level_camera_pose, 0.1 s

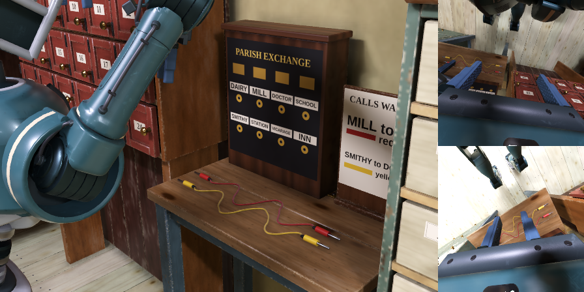R -123 239 1012, -15 99 -7, -38 1 93, 38. L -317 86 1084, 0 100 0, -66 0 75, 110. Base. Camera 594, -1 37 93, 100 3 0
R469560503485599493462501593038 L421521521500600500434500575110 B500500500

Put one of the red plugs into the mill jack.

R469567509477597495476500597036
